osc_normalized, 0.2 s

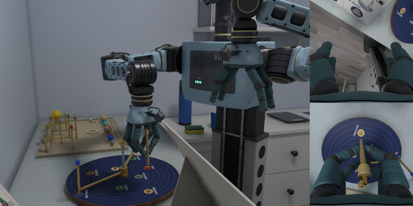R 465 14 140, 0 0 -100, 99 -10 0, 1, tips 18 -8 129, 19 9 130, -19 9 130, -19 -8 131. L 371 263 307, 0 0 -100, 0 -100 0, 112, tips 19 66 131, 19 -66 131, -19 -66 131, -19 66 131. Base. Camera 1007 615 448, -69 -70 -21, -71 70 0

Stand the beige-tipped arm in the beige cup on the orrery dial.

[-0.007, -0.005, -0.015, -0.016, -0.012, 0.000, 1.00, 0.000, 0.000, 0.000, 0.000, 0.000, 0.000, 0.000, 0.000, 0.000, 0.000, 0.000, 0.000, 0.000, 0.000, 0.000, 0.000, 0.000, 0.000, -1.00, 0.000, 0.000, 0.000, 0.000, 0.000, 0.000, 0.000, 0.000, 0.000, 0.000, 0.000, 0.000, 0.000, 0.000, 0.000]
